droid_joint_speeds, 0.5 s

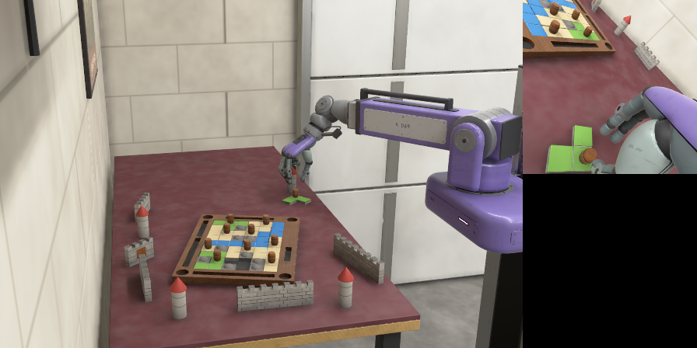R joints 60 88 17 35 -75 -73, 406 -402 70, 0 0 -100, 99 13 0, 29, tips 15 26 122, 24 69 123, 6 70 123, -8 31 78, -18 32 70. Torso joints 608. Base. Camera 909 1298 672, -22 -92 -32, -97 23 -1

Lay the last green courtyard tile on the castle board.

[0.00, -0.13, 0.005, 0.02, 0.11, -0.08, 0.77, -0.001, 0.007, -0.001, 0.001, -0.008, 0.000, 0.000, -0.008, 0.000, 0.000, 0.000, 0.000, 0.000, 0.000, 0.000, 0.000, 0.000, 0.000, 0.000]
